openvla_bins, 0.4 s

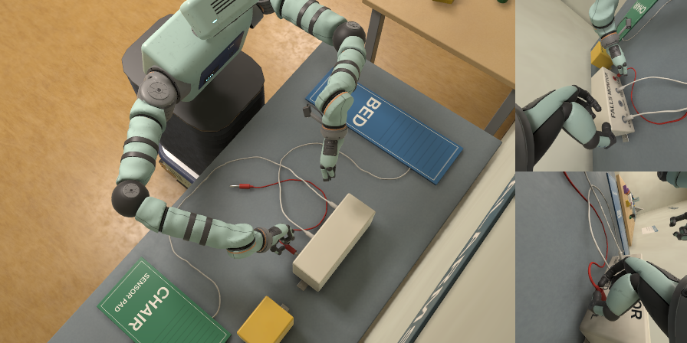R 82 206 1476, 40 61 68, 65 -71 26, 5, tips 14 26 91, 15 48 92, 6 38 53. L 193 -6 1401, 25 42 87, 23 -90 37, 14, tips 14 -21 90, 14 -59 91, 5 -36 62. Base. Camera 2280, -6 -39 -92

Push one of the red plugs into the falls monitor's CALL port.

131 130 127 128 128 128 1 130 136 122 130 122 121 128 128 128 128 128 128 128 128 128 46 128 128 128 128 128 128 128 128 128 128 128 128
